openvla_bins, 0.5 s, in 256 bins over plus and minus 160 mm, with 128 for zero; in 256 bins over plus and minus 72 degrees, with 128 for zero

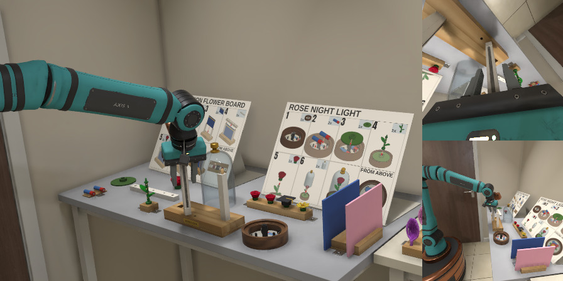R -74 106 1491, -3 81 59, -96 14 -24, 42. Camera 595, -9 -97 -25

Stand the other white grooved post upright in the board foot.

128 126 127 102 132 121 98
